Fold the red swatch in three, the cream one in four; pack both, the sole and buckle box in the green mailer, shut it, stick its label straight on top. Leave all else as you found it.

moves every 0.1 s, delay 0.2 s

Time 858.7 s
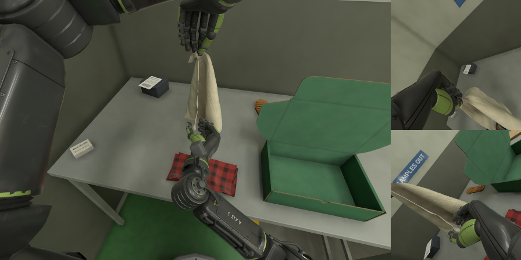C547 R500595343458508590590513541022t515527624i521565625m504563625r487563622l472567609e553625255 L502544359477597508541517410000t515466623i521453625m505456624r487453622l472451610e450515313 E512547

Rt500504500i500495500m500496500r500494500l500495500
Rt500504500i500495500m500495500r500494499l500495500
Rt500504500i500495500m500495500r500494499l500495500
Rt500504500i500494500m500495500r500495500l500495500
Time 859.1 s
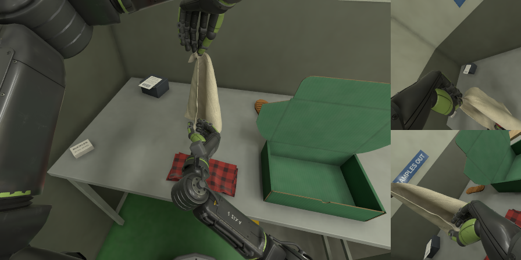C547 R500595343458508590590513541012t515531624i521559626m504557625r487556622l472561609e553625255 L502544359477597508541517411000t515466623i521453625m505456624r487453622l472451610e450515313 E512547

Rt500504500i500494500m500495500r501495500l500495500
Rt500505500i500494500m500495500r501495500l500495500
Rt500505500i500494499m500495500l500495500
Rt499505500i500495499m500495500l500495500
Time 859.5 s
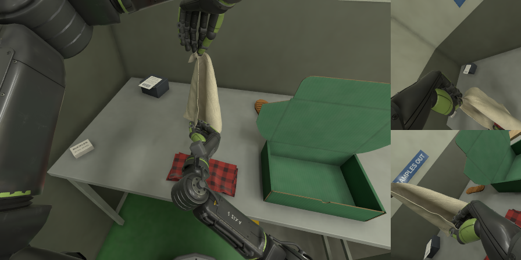C547 R500595343458508590590513541000t516537624i521551626m504550625r488548622l472554609e553625255 L502544359477597508541517411000t515466623i521453625m505456624r487453622l472451610e450515313 E512547

Rt499506500m500497500
Rt500507500i500496499
Rt500507499i500497499m500498499l501499500
Rt501516494i499490496m501495497
